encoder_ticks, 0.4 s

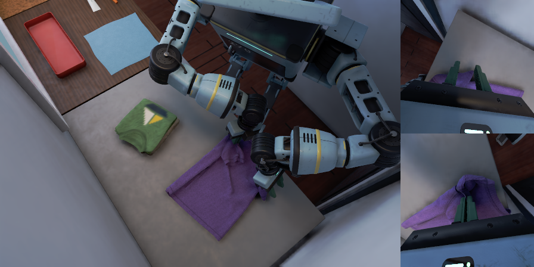R joints 122 -8 -101 97 -98 86 -128, 380 107 811, 15 -9 -99, -79 58 -17, 3. L joints 134 46 -110 114 79 -101 -32, 486 309 870, 6 47 -88, 99 -14 -1, 34. Torso joints 346. Base. Camera 847 218 1827, -37 -21 -90, -54 84 2
3431,1951,903,3147,936,3031,594,3,3573,2571,796,3340,2950,902,1684,34,346,0,0,2048

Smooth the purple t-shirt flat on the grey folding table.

3431,1951,903,3147,936,3031,594,26,3573,2571,796,3340,2950,902,1684,34,346,0,0,2048
